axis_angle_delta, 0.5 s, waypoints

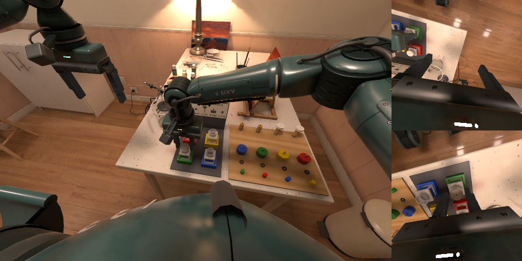R 395 97 88, 0 0 -100, 1 100 0, 38. L 390 314 270, 0 0 -100, 0 100 0, 110. Base. Camera 107 13 492, 66 11 -74, 16 -99 0

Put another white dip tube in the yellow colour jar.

right position: 0.3 -0.8 1.2; rotation: -0.20 0.95 -0.25 0.4; gripper: 5.0
left position: -0.1 0.0 0.0; rotation: 0.96 -0.28 -0.01 0.1
base: 0.0 0.0 0.0
